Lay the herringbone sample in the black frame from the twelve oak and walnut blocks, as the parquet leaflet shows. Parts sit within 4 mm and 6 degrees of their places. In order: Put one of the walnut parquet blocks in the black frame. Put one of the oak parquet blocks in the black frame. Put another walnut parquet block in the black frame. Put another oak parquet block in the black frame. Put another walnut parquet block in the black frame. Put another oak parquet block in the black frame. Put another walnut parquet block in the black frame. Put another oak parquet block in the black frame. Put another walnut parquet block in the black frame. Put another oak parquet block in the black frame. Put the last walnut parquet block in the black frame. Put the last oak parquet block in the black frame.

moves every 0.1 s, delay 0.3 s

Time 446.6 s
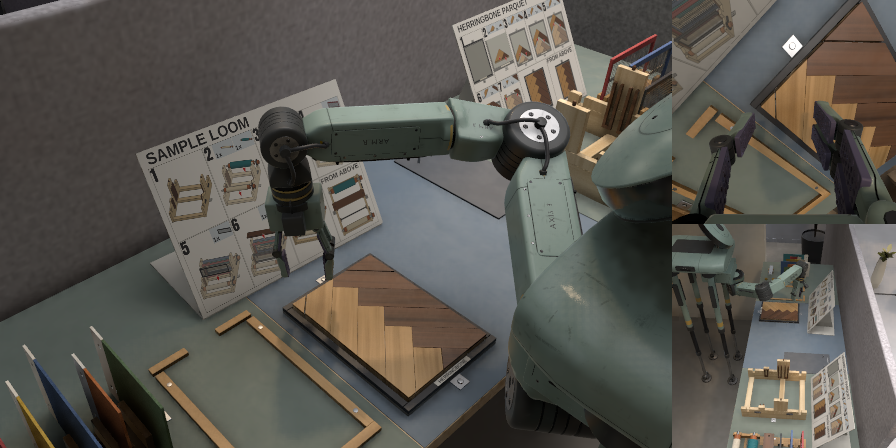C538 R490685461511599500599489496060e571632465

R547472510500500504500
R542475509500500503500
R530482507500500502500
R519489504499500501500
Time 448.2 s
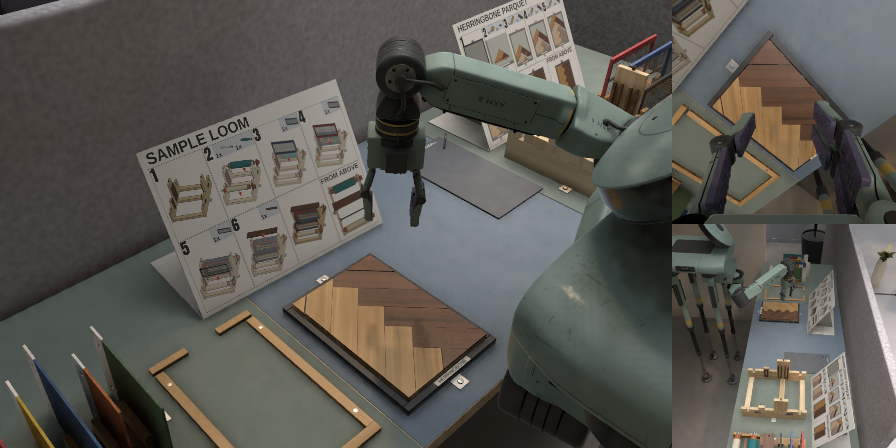C538 R523665468500600500600500496060e608631454

done
